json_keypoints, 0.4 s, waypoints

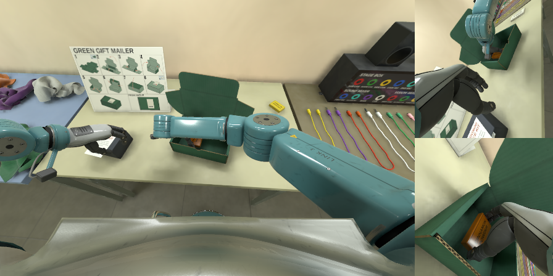R 475 51 42, -9 -33 -94, 97 -26 0, 85, tips 15 -1 124, 22 98 125, 4 99 126. L 365 315 151, 13 0 -99, -71 70 -9, 37, tips 15 -21 124, 21 -73 125, 4 -73 125. Base. Head 0 57. Camera 133 0 565, 54 0 -84, 0 -100 0
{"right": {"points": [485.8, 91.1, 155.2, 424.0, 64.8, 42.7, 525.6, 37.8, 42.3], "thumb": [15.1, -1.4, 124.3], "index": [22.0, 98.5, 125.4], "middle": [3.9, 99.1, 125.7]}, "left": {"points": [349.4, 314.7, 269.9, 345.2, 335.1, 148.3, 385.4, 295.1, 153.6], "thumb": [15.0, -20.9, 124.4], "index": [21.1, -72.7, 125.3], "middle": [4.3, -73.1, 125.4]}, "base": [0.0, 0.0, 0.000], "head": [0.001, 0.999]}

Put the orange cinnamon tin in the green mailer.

{"right": {"points": [485.1, 90.6, 133.1, 422.9, 64.7, 20.4, 526.2, 37.5, 20.3], "thumb": [15.0, -2.7, 124.3], "index": [22.0, 100.0, 125.2], "middle": [4.0, 100.6, 125.6]}, "left": {"points": [349.1, 314.7, 269.9, 344.9, 335.3, 148.3, 385.4, 295.0, 153.6], "thumb": [15.3, -20.2, 124.4], "index": [21.1, -73.4, 125.3]}, "base": [0.1, -0.1, 0.000]}
